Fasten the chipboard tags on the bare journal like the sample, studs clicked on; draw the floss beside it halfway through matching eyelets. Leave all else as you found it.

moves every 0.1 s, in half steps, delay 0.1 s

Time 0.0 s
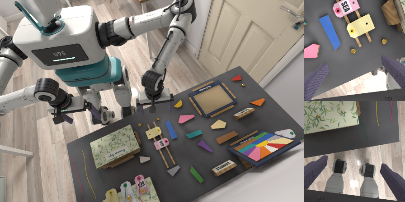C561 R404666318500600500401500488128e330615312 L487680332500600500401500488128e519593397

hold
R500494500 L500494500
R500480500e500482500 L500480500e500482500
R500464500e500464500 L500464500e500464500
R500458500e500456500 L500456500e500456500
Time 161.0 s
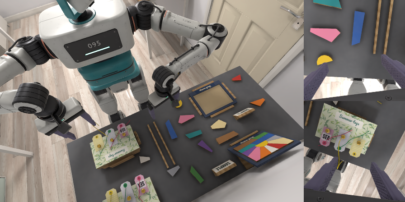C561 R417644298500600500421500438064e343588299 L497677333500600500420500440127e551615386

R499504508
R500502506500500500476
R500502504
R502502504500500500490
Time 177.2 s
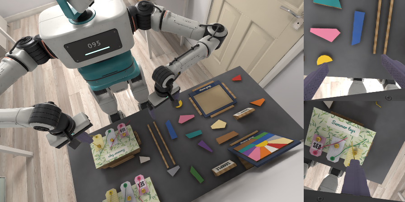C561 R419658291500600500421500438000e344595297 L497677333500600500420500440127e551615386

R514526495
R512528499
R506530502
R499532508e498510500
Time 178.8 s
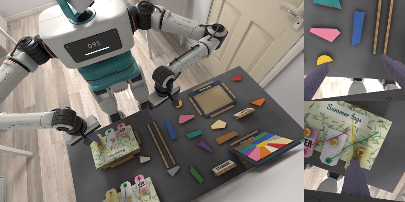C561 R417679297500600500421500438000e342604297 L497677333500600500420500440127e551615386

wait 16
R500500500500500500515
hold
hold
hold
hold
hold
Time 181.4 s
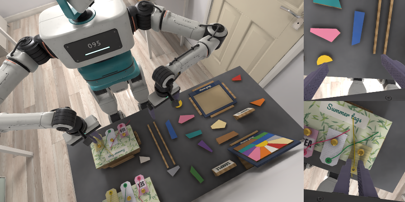C561 R417679297500600500421500438015e342604297 L497677333500600500420500440127e551615386

hold
hold
hold
hold
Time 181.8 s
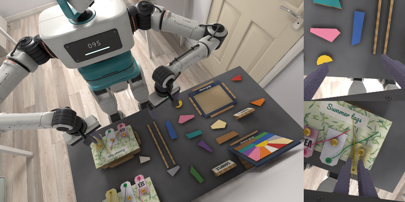C561 R417679297500600500421500438015e342604297 L497677333500600500420500440127e551615386

hold
hold
hold
hold
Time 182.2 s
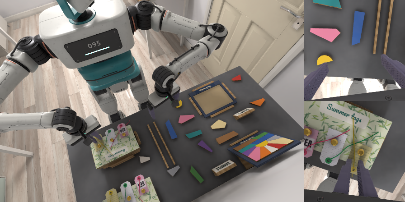C561 R417679297500600500421500438015e342604297 L497677333500600500420500440127e551615386

hold
R500494500
R500488500500502500500
R506484500500512500500
R512484503500524500497
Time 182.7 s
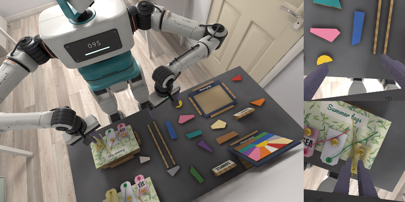C561 R417677297500600500421500439015e342603297 L497677333500600500420500440127e551615386

R520490505502536500500
R526496508502546500500
R528500508500552500500
R528502508500554500496
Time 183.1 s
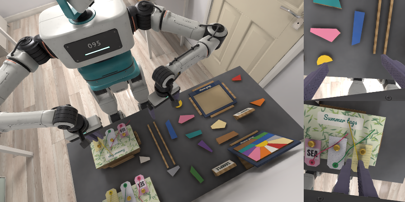C561 R422675299500600501406500466012e348603295 L497677333500600500420500440127e551615386

R528502506500554500500
R526502506500548500500e528496494
R518502505500536500500e518492497
R510502505500522500500e510496499 Le500504500
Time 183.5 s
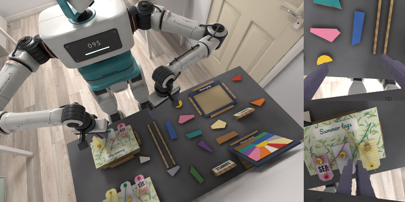C561 R428675300500600501400500503009e353602294 L498677333500600500420500440127e551615386

R506500502500510500500
hold
hold
hold
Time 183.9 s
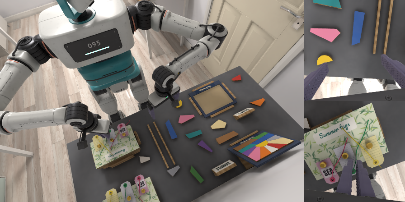C561 R429676300500600501401500511009e354602294 L497677333500600500420500440127e551615386

R496504496
R495508492498500500500
R495514490
R494516494
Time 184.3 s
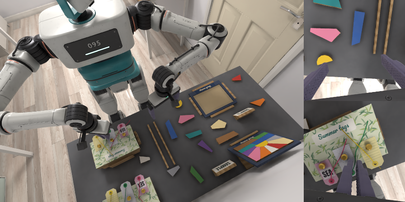C561 R428677299500600500401500511009e353603294 L497677333500600500420500440127e551615386

R496514496
R500510498
hold
hold
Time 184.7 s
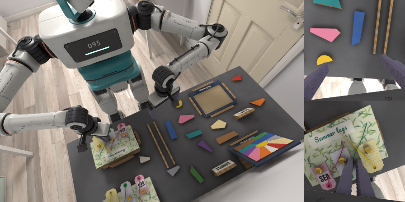C561 R427679298500600500401500511009e353604294 L497677333500600500420500440127e551615386

R500500500500500500491
hold
hold
hold
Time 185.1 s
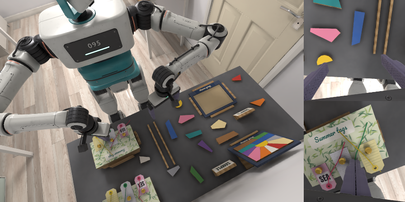C561 R427680298500600500401500511000e353604294 L497677333500600500420500440127e551615386

hold
R500498504500502500500
R501496508500504500500
R503494510500506500500
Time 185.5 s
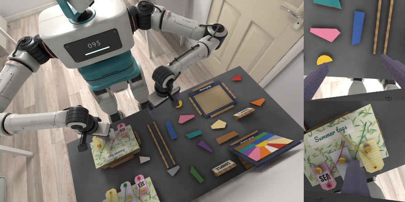C561 R427679299500600500401500512000e353604294 L497677333500600500420500440127e551615386

R503496514500508500500
R503500516500508500500
R503502514500506500500
R503504512500506500500
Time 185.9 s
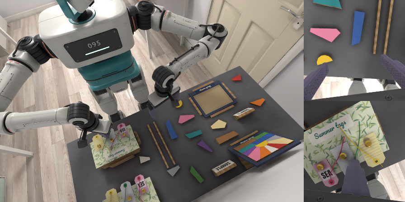C561 R428679302500600500401500517000e353604294 L497677333500600500420500440127e551615386

R501504510500504500514
hold
hold
hold
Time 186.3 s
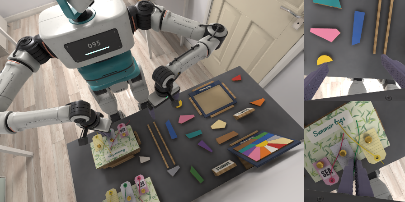C561 R428679304500600500402500519014e354604294 L497677333500600500420500440127e551615386

hold
hold
hold
hold
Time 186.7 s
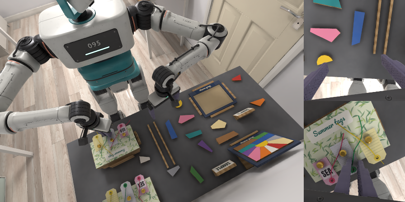C561 R428679304500600500402500519014e354604294 L497677333500600500420500440127e551615386

R500500500500500500512
hold
hold
hold
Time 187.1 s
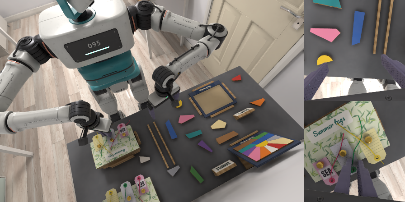C561 R428679304500600500402500519026e354604294 L497677333500600500420500440127e551615386

hold
hold
hold
hold
R500500500500500500474
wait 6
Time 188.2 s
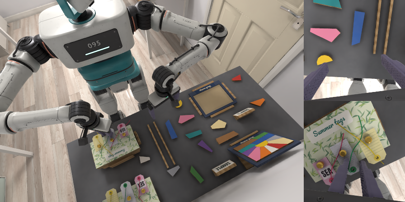C561 R428679304500600500402500519025e354604294 L497677333500600500420500440127e551615386

hold
hold
hold
R500500500500500500516
hold
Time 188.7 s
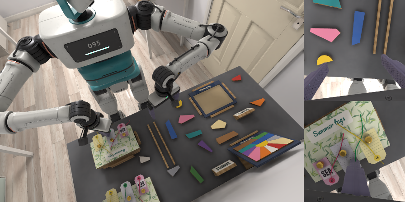C561 R428679304500600500402500519000e354604294 L497677333500600500420500440127e551615386

hold
hold
hold
hold
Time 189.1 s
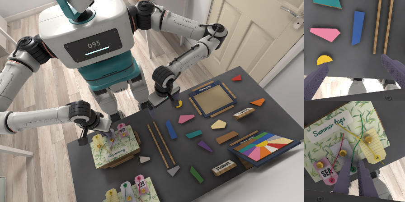C561 R428679304500600500402500519016e354604294 L497677333500600500420500440127e551615386

R500494500
R500488500
R500486500
R500488500
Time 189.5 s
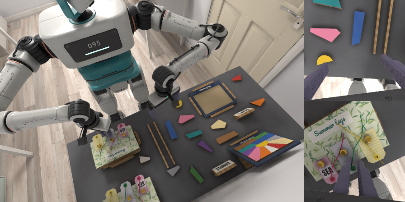C561 R428678304500600500402500519016e354604294 L497677333500600500420500440127e551615386

hold
hold
hold
R500492500
R500482500500500500512
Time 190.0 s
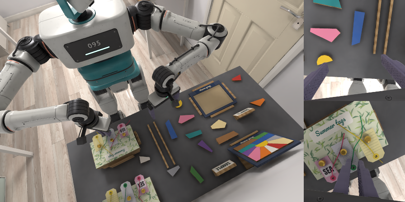C561 R428676304500600500402500519016e354603294 L497677333500600500420500440127e551615386

R500466500
R500450500500500500540
R500440500500500500540
R500434500500500500540
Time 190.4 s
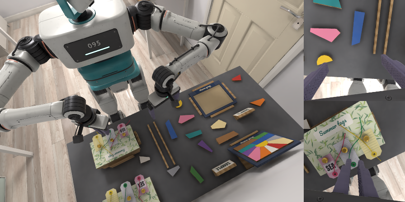C561 R428669304500600500402500519016e354599294 L497677333500600500420500440127e551615386

R500428498500500500540
R500424498500500500540
R500426500500500500540e504462506
R500432500500500500540e506464506
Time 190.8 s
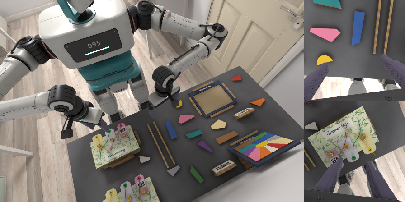C561 R428651304500600500402501519066e353590295 L497677333500600500420500440127e551615386

R500450500502500500540e504472506
R500470502502500500532e504482504
R500486500e504496500
Re502498500
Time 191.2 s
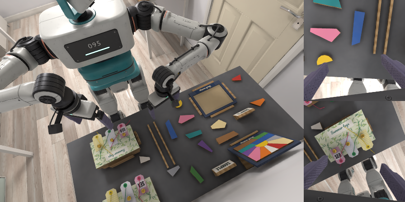C561 R428642304500600500402500520128e354586296 L497677333500600500420500440127e551615386

hold
hold
hold
hold
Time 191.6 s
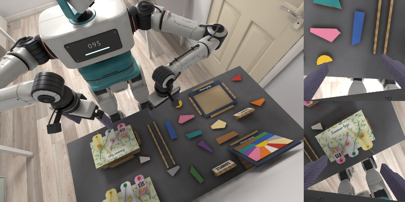C561 R428642304500600500402500520128e354586296 L497677333500600500420500440127e551615386

hold
hold
hold
hold
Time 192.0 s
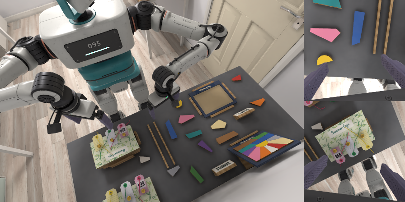C561 R428642304500600500402500520128e354586296 L497677333500600500420500440127e551615386

hold
hold
hold
hold
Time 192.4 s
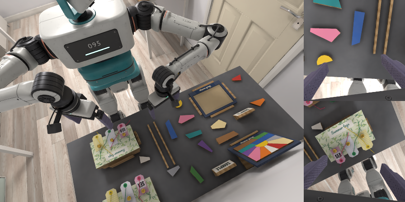C561 R428642304500600500402500520128e354586296 L497677333500600500420500440127e551615386

done
